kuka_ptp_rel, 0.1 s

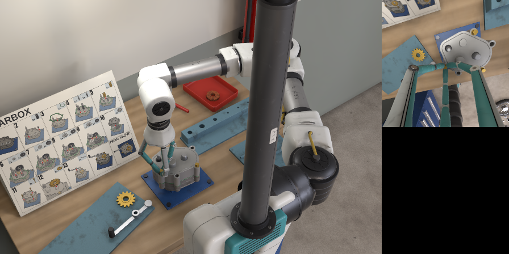R joints 95 34 -93 110 -89 88 29, 429 -43 121, 0 0 -100, -68 -74 0, 6, tips 0 -9 199, 8 5 200, -8 5 199. Torso joints 328. Base. Camera -408 406 1342, 56 -37 -74, -54 -84 1

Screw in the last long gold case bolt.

PTP_REL {A1 0.27, A2 -0.14, A3 -0.38, A4 0.03, A5 -0.02, A6 -0.18, A7 12.84}
GRIP(0.0)
